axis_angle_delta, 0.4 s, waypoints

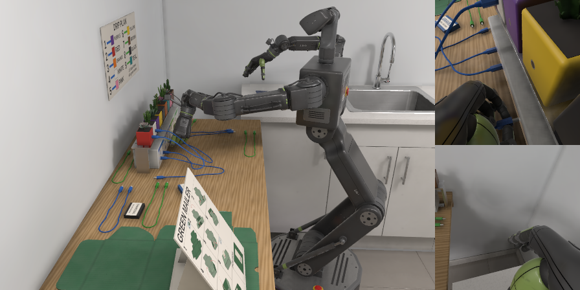R 430 -299 198, 11 41 -90, 96 -27 0, 96, tips 15 -12 123, 21 106 124, 4 106 125, -13 107 122, -28 104 102. L 610 284 16, 45 -1 -89, 39 -89 21, 2, tips 16 -34 106, 19 -57 108, 7 -45 62, -10 -43 56, -22 -42 51. Base. Camera -237 1729 764, 36 -84 -41, -92 -39 -1

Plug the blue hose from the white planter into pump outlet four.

right position: 0.0 0.0 0.0; rotation: -0.12 0.98 -0.16 0.1; thumb: 0.0 0.0 0.0; index: 0.0 0.0 0.0
left position: 0.2 0.1 0.1; rotation: 0.08 0.08 0.99 0.5; gripper: 0.0; thumb: 0.2 -0.9 -0.4; index: 0.1 1.0 -0.5; middle: 0.0 0.0 0.0; ring: 0.0 0.1 0.1; little: 0.0 0.0 0.0
base: 0.0 0.0 0.0
